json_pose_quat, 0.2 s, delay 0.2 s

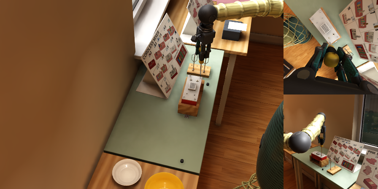R 580 -382 282, 0 1 -100, 71 -71 0, 31. Base. Camera 286 888 1393, 31 -60 -74, -91 -42 -4
{"arm": {"position": [0.580, -0.382, 0.282], "rotation": [0.003, -0.924, -0.383, -0.003], "gripper": 0.031}, "base": [0.000, 0.000, 0.000]}

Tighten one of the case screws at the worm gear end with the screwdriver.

{"arm": {"position": [0.577, -0.381, 0.283], "rotation": [0.009, -0.689, -0.724, -0.004], "gripper": 0.022}}
